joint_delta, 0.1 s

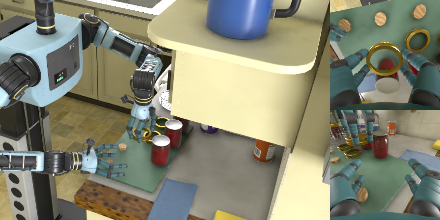R joints -36 41 -6 131 87 -15 29, 398 -131 75, 71 67 -21, 68 -73 0, 89, tips 19 -52 131, 19 52 131, -19 52 131, -19 -52 131. L joints 67 16 -70 98 -111 106 155, 426 4 115, 0 0 -100, 18 98 0, 60, tips 19 37 131, 19 -39 131, -19 -39 131, -19 38 131. Torso joints 783. Base. Camera 905 -1123 1041, -28 78 -56, 93 37 7

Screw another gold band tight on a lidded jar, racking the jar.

R537288450492152422679501t500500500i500500500m500500500r500500500 L588482479411565485588485t500492499i500512499m500512499r500490499 B500500500
